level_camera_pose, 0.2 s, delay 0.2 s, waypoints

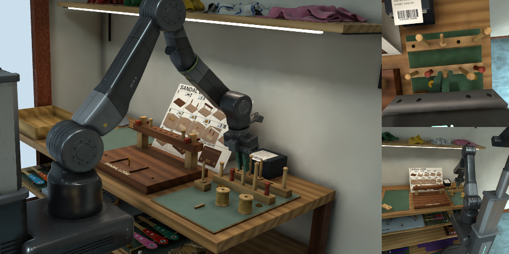R 200 527 1461, 19 97 17, 68 0 -73, 14. Base. Camera 626, 1 26 96, 100 -5 0
R550632615519597517568500427014 B500500500

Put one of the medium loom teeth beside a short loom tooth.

R545614620518597518568501426000
